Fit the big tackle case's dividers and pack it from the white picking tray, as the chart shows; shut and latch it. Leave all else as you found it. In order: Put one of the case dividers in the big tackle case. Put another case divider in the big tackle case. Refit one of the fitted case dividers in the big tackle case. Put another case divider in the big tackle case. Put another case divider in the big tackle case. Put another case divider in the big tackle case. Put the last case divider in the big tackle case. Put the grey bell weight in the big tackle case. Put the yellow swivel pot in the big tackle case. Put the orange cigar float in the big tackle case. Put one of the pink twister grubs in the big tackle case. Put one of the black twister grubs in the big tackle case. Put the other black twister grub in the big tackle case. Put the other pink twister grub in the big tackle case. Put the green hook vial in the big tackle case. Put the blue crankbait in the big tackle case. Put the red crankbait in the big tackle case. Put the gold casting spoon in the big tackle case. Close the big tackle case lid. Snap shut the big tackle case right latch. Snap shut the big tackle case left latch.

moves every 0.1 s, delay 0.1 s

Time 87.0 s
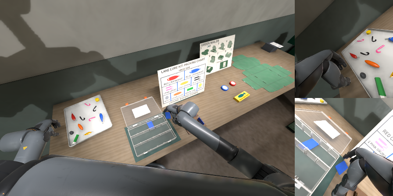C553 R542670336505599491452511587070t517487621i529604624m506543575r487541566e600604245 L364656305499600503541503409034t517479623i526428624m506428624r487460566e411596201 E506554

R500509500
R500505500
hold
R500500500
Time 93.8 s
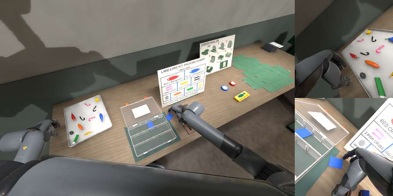C553 R551673340505599491452510587068t517487621i528600625m506543575r487541566e603602246 L364656305498600503541503409034t517479623i526428624m506428624r487460566e411596201 E506554

R495485502i501505499
R498494501
hold
hold
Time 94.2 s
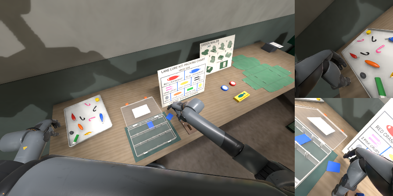C553 R549668341505599491452510587071t517487621i529605624m506543575r487541566e604602248 L364656305499600503541503409034t517479623i526428624m506428624r487460566e411596201 E506554

hold
hold
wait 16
R499501500501499500500t500502501
R493508499504496502500t500514502i500494501
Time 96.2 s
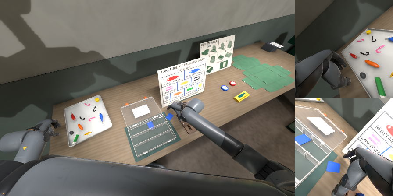C553 R549668341505599491452510587071t517487621i529605624m506543575r487541566e603602248 L364656305499600503541503409034t517479623i526428624m506428624r487460566e411596201 E506554

R488515499506492504500t500517499i499489501
R487516499507491505500t500516496i499488501
R490512500506492504500t500512489i499488495
R494507499503495503500t500506493i499488490
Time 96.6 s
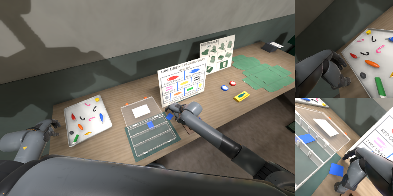C553 R545672341501600499444502582048t517504621i528595625m506543575r487541566e602603247 L364656305499600503541503409034t517479623i526428624m506428624r487460566e411596201 E506554

Rt500504494i500493492
Rt500502495i500496493
Rt500501499i500499500
Rt500505499i500495499m500500499r500500499
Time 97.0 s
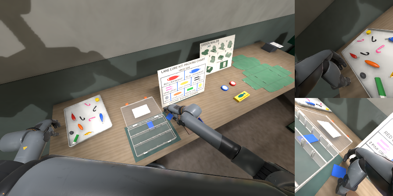C553 R543674341498600501440498580034t517512611i527582615m506543575r487541566e602603247 L364656305499600503541503409034t517479623i526428624m506428624r487460566e411596201 E506554

Rt500503497i500496494m500501500r500500501
Rt500503499i500497499r500499500
Rt500505499i500496500m500500497r500500498
Rt500499500i500501500m500499500r500499500
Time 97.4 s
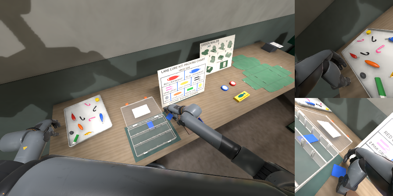C553 R544674341498600501440498580029t517515610i527578613m506544575r487540566e602603247 L364656305499600503541503409034t517479623i526428624m506428624r487460566e411596201 E506554

Rt500502499i500497497m500500499r500500499
Rt500505498i500495496m500500498r500501498
Rt500499498i500502497m500500501r500500501
Rt500500498i500500498
Rt500496500i501504500
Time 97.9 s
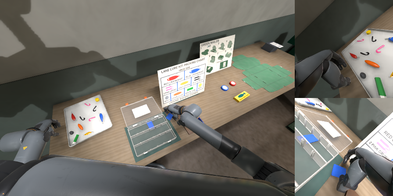C553 R544674341498600501440498580023t517519608i526574609m506544572r487541564e602603247 L364656305499600503541503409034t517479623i526428624m506428624r487460566e411596201 E506554

hold
R500502500t500498500i500502500
R500509500
R500516500
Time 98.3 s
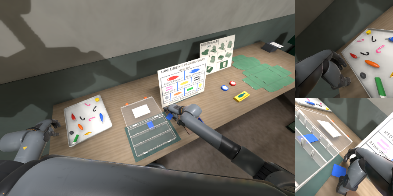C553 R544675341498600501440498580028t517516608i527578609m506543575r487540567e602603247 L364656305499600503541503409034t517479623i526428624m506428624r487460566e411596201 E506554

R500516500
R499513500
R500508500
hold
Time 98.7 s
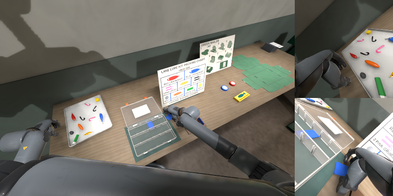C553 R543680342498600502440497580028t517515608i527576608m506543575r487540567e600604248 L364656305499600503541504409034t517479623i526428624m506428624r487460566e411596201 E506554

Ri500502502
hold
hold
R501504498t500499501i500502503
R501502498t500502500i500499502
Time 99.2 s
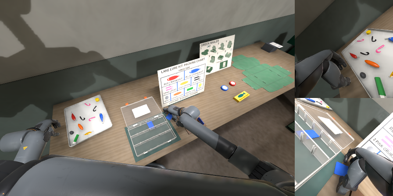C553 R543680342498600502440497580028t517516608i527576608m506543575r487540567e600604248 L364656305499600503541504409034t517479623i526428624m506428624r487460566e411596201 E506554

R500502499t500505500i500496501
Ri500495500
Rt500505500i500495500
Ri500495500
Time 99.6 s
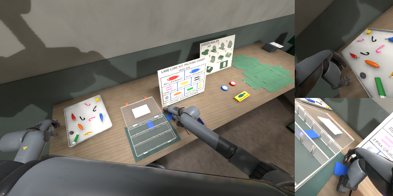C553 R543679341498600502440497580023t517519608i526574609m506543575r487540567e600604247 L364656305499600503541503409034t517479623i526428624m506428624r487460566e411596201 E506554

hold
Rt500502500i500495501
Rt500502500
Rt500498500i500499500
Rt500500499i500498498m500500499r500501499
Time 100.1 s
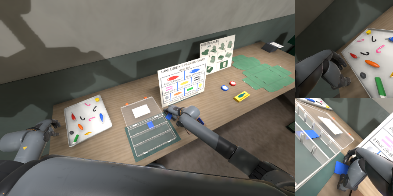C553 R543679341498600502440497580018t517522608i526570610m506543575r487540567e600604247 L364656305499600503541503409034t517479623i526428624m506428624r487460566e411596201 E506554

Rt501502499i500497498m500500497r500500497
Rt500503499i499496499
Rm500500497r500500497
Rm500500497r500500497
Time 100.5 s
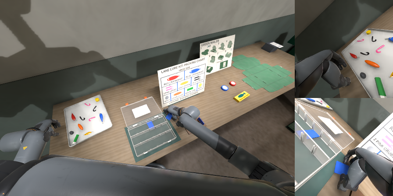C553 R543680341498600501440498580018t517522607i526570608m506543572r487540564e600604247 L364656305499600503541503409034t517479623i526428624m506428624r487460566e411596201 E506554

Rm500500497r500500497
R501501499m500500497r500500497
R501498499
R500494499m500500497r500501498
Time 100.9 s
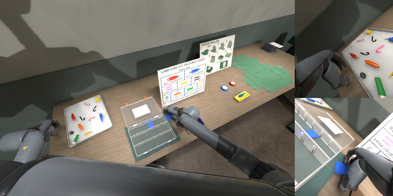C553 R544680341498600501440498580018t517523607i526570609m506544568r487540560e600604247 L364656305499600503541503409034t517479623i526428624m506428624r487460566e411596201 E506554

R500491500
R500491500t501503499i500495499m500501498r500501499
R500494500
hold
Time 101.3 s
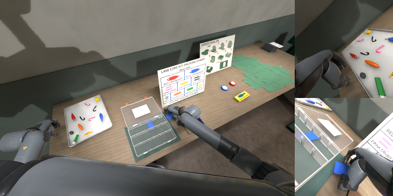C553 R543676341498600501440498580017t517523608i526569609m506544565r487541559e602603247 L364656305499600503541503409034t517479623i526428624m506428624r487460566e411596201 E506554

hold
R504500492500504500500
R509499483500508500500
R514499473500511500500
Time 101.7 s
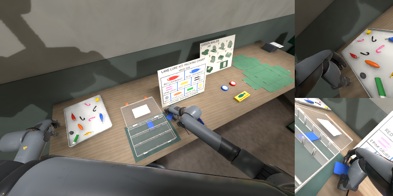C553 R545676338498600501443498582018t517523608i526569609m506545565r487541559e602603245 L364656305499600503541503409034t517479623i526428624m506428624r487460566e411596200 E506554

R517499465500514500500
R521500459500517500500
R523500455500519499500
R524500453500520499500
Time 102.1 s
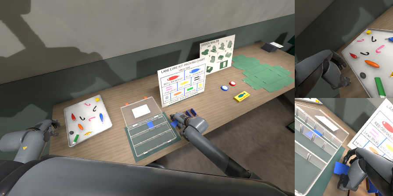C553 R553676323498600501462498593018t517523608i526569609m506545565r487541559e601605226 L364656305499600503541503409034t517479623i526428624m506428624r487460566e411596201 E506554

R523500454500519500500
R521501458500514500500
R519502463500509499500
R516505470500504499500
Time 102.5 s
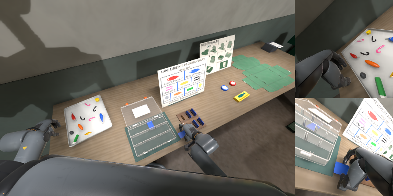C553 R562676305499600502485498599018t517523608i526569609m506545565r487541559e594602201 L364656305499600503541503409034t517479623i526428624m506428624r487460566e411596201 E506554

R512507477
R508508485
R504509492t500502499i500496498r500501499
R502506497t500501500i500499500r500501500
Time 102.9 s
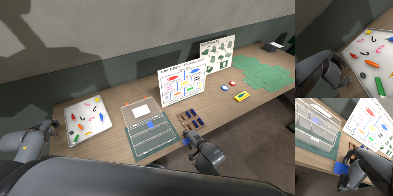C553 R567679296499600502487498599018t517523608i526569609m506545565r487541559e592597191 L364656305499600503541503409034t517479623i526428624m506428624r487460566e411596201 E506554

Rt500499500i500501500r500499500
Rt500498500i500502500r500499501
Rt500497500i500503500
Rt500496500i500504500m500500501r500500501
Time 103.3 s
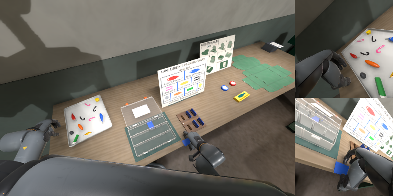C553 R567680295499600502487498599020t517521608i526570609m506545565r487541559e592597191 L364656305499600503541503409034t517479623i526428624m506428624r487460566e411596201 E506554

Rt500494500i501507500m500499505r500499504
Rm500500506r500499505
Rm500500506r500499505
Rm500500505r500500504
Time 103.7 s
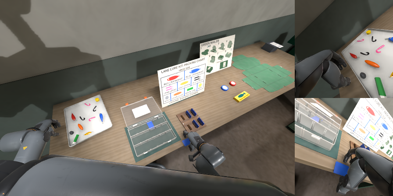C553 R567680295499600502487498599029t517516608i527577609m506544570r487540563e592597191 L364656305499600503541503409034t517479623i526428624m506428624r487460566e411596201 E506554

R500499500
R500493500m500500502
R500485500r500500501
R500476500
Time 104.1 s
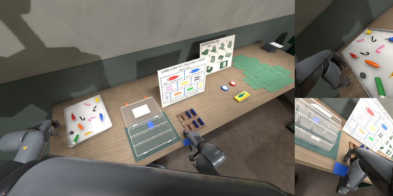C553 R567678295499600502487498599029t517515608i527578609m506544574r487540566e592596191 L364656305499600503541503409034t517479623i526428624m506428624r487460566e411596201 E506554

R499471500
R499480500
hold
hold
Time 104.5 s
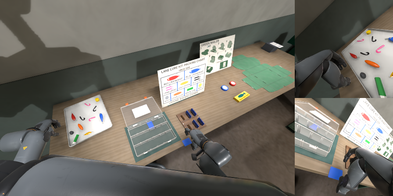C553 R567668295499600502487498599029t517515608i527578609m506544575r487540567e596592189 L364656305499600503541503409034t517479623i526428624m506428624r487460566e411596201 E506554

hold
hold
hold
hold
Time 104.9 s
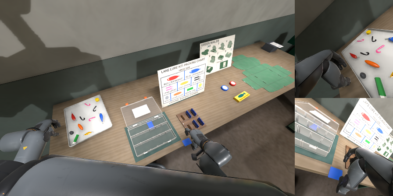C553 R567669295499600502487498599029t517515608i527578609m506544575r487540567e596592189 L364656305499600503541503409034t517479623i526428624m506428624r487460566e411596201 E506554

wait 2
Rt500499503i500503504m500500504
Rt500492511i501512513m500502521
Rt500482514i502522514m500523541
Rt500475510i502523508m500555543
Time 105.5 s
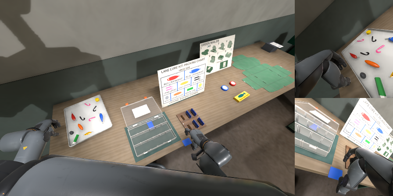C553 R567669295499600502487498599034t517513612i527583616m506543582r487540567e596592189 L364656305499600503541503409034t517479623i526428624m506428624r487460566e411596201 E506554

Rm500554527
Rm500536509
Rt500497499m500518500
hold
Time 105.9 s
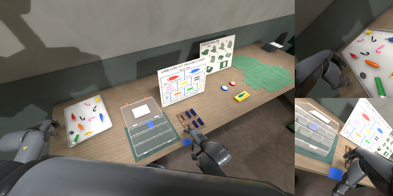C553 R567669295499600502487498599096t517489622i529606623m506598625r487540567e596592189 L364656305499600503541503409034t517479623i526428624m506428624r487460566e411596201 E506554

Rt500499500
hold
hold
hold
R502500497507498501500t500502501i500498501m500497500
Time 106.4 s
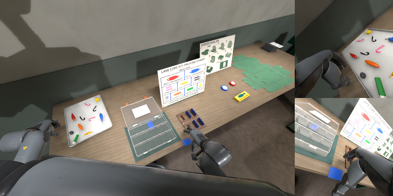C553 R567669295499600502487498599096t517487622i529606623m506607625r487540567e596592189 L364656305499600503541503409034t517479623i526428624m506428624r487460566e411596201 E506554

R503500493514497502500t500508502i499492501m500492500
R503501490517496503500t500511502i499489501m500488500
R502502490517495503500t500513501i499488500m500488500
R502502491517495503500i499489500m500488500
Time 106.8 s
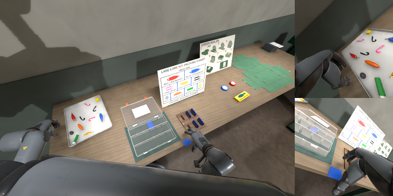C553 R568669293496598518484482597089t517493623i528598625m506599625r487540567e590590182 L364656305499600503541503409034t517479623i526428624m506428624r487460566e411596201 E506554

R503502491517496503500i499488500m500488500
R504503491517496504500i499488500m500488500
R503503491517495504500t500503498i499489500m500488500
R503503492516495504500t500509499i499488500m500488500
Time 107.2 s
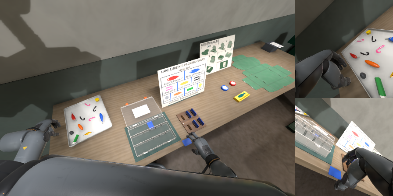C553 R568669290490591541479458588064t517503624i527583625m506584625r487540567e581589176 L364656305499600503541503409034t517479623i526428624m506428624r487460566e411596201 E506554

R503504492516496505500t500511500i499488500m500488500
R504505493516496506500t500512500i499495500m500490500
R504505493516495506500t500512500i499494500m500495500
R503505493516495505500t500511500m500497500
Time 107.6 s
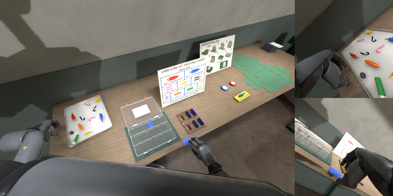C553 R569670287480577561477436574039t517514624i526570625m506569625r487540567e579591177 L364656305499600503541503409034t517479623i526428624m506428624r487460566e411596201 E506554

R503506493516495506500t500507500i500499500m500499500
R502507493516495506500t500502499i500497499m500497499r500500499
R502507495515496506500t500501500i500499500m500499500r500501500
R502509496512497505500r500500501
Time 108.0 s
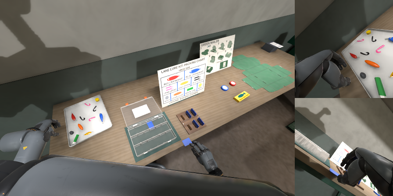C553 R570672284470559575478419554026t517524623i525567625m506566625r487540567e580597183 L364656305499600503541503409034t517479623i526428624m506428624r487460566e411596201 E506554

R501509498508498504500t500505500i500499500m500499500r500500499
R501505499t500502500i500501500m500501500r500499500
Rt500503500i500501500m500501500
Ri500501500m500501500r500500501
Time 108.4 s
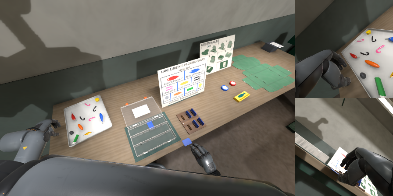C553 R571674283465547581482412543022t517526623i525565625m506565624r487540566e580602189 L364656305499600503541503409034t517479623i526428624m506428624r487460566e411596201 E506554

R499500500500499500500
hold
hold
R497504508
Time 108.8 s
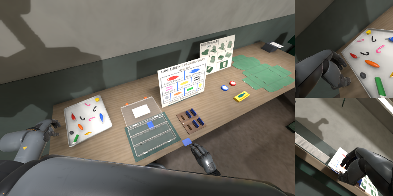C553 R571675284464547581481412543022t517528624i525566625m506566625r487540567e581602190 L364656305499600503541503409034t517479623i526428624m506428624r487460566e411596201 E506554

R494507515
R493507516
R495506512
R497505507
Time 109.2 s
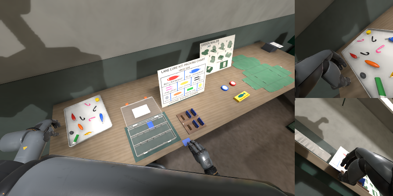C553 R568677289464547581481411543022t517528624i525566625m506566625r487540567e580605193 L364656305499600503541503409034t517479623i526428624m506428624r487460566e411596201 E506554

R498503504
hold
R500500501
Rt500502500i500497500m500497500
Rt500505500i500495500m500495500
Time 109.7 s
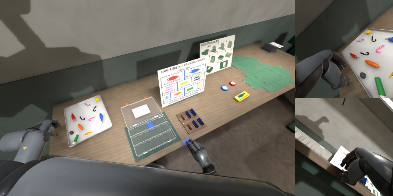C553 R568678291464547581481412543022t517528624i525566625m506566625r487540567e579607196 L364656305499600503541503409034t517479623i526428624m506428624r487460566e411596201 E506554

Rm500495500
Rt500504500i500495500m500495500
Rt500504500i500495500m500495500
Rt500504500i500495500m500495500
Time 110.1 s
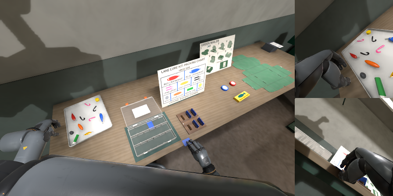C553 R568678291464547581481412543011t517533624i525560625m506560625r487540567e579607196 L364656305499600503541503409034t517479623i526428624m506428624r487460566e411596201 E506554

Rt500504500i499495500m500495500
Rt500504500i499495500m500495500
Rt500504500i500495500m500495500
Rt500503499i500498499m500498499
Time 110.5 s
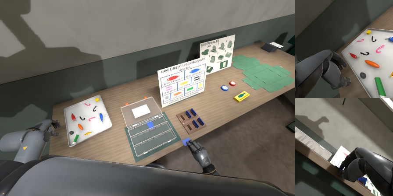C553 R568678291464547581481412543002t517536624i524555625m506555625r487540567e579607195 L364656305499600503541503409034t517479623i526428624m506428624r487460566e411596201 E506554

Rt501510496i500496497m500497497r500500498
Rt501515494i500494497m500494496r500500497
Rt501515494i499493497m500493496r500500497
Rt501513495r500500497
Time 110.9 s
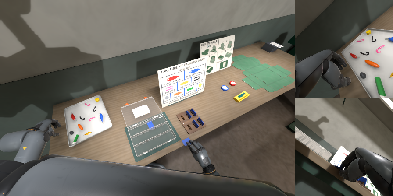C553 R568678291464547581481411543000t517539623i524555624m506555624r487540565e579607195 L364656305499600503541503409034t517479623i526428624m506428624r487460566e411596201 E506554

Rt502512496i499492497r500500497
Rm500492496r500500497
Rr500500497
hold
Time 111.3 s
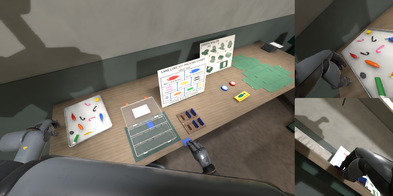C553 R568678291464546581481411542000t517539623i524554624m506555624r487540561e580607196 L364656305499600503541503409034t517479623i526428624m506428624r487460566e411596201 E506554

R500498499r500501497
R500495499
R501491498
R501487497r500501499
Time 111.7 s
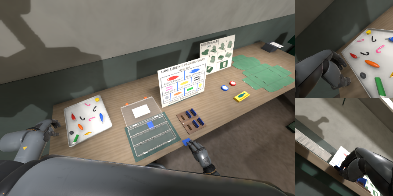C553 R568676290464547581481411543000t517539623i524554624m506554624r487541558e580606194 L364656305499600503541503409034t517479623i526428624m506428624r487460566e411596201 E506554

R502484497
R502482497
R501474499498496499500m500494497r500501499
R500466500495491497500
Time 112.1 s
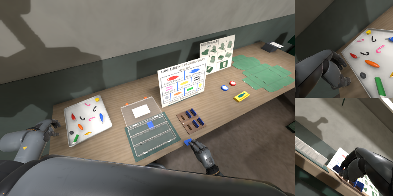C553 R568669289463547580481412543000t517540623i524554624m506553624r487542557e581602189 L364656305499600503541503409034t517479623i526428624m506428624r487460566e411596201 E506554

R497460502491483494500
R490460505487477492500
R478467508486473490500
R467477509488473489500
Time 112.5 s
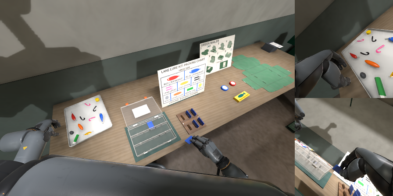C553 R565653290450563560460422548000t517540623i524554624m506553624r486543556e596588185 L364656305499600503541504409034t517479623i526428624m506428624r487460566e411596201 E506554

R460487510489473487500e544481542
R457494510490473486500
R457497510492473485500
R457497510493473485500e526494571
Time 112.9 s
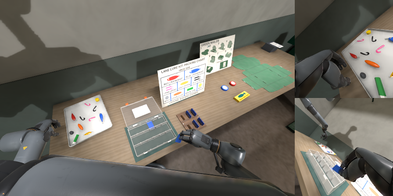C553 R548649293447580527428441537000t517540623i524554624m506553624r486543556e615579202 L364656305499600503541503409034t517479623i526428624m506428624r487460566e411596201 E506554

R458498510495473484500e513504569
R458499510496474484500e503510570
R457499509498474483500e496509575
R456498509499473483500e487508580
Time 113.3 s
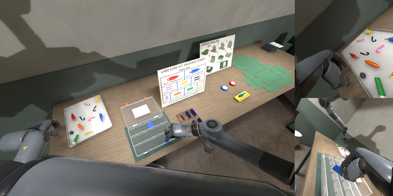C553 R530649296462593503408462508000t517540623i524554624m506553624r486543556e622579231 L364655305498600503541503409034t517479623i526428624m506428624r487460566e411596201 E506554

R455498509501472482500e476508581
R454499509503473482500
R456500508504477485500
R458501507504481488500
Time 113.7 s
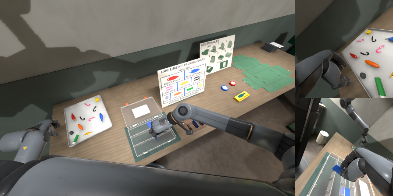C553 R512649299488599496405487471000t517540623i524554624m506553624r486543556e613583264 L364656305498600503541503409034t517479623i526428624m506428624r487460566e411596201 E506554

R465504505502488493500
R474508504
R486511502
R495511501
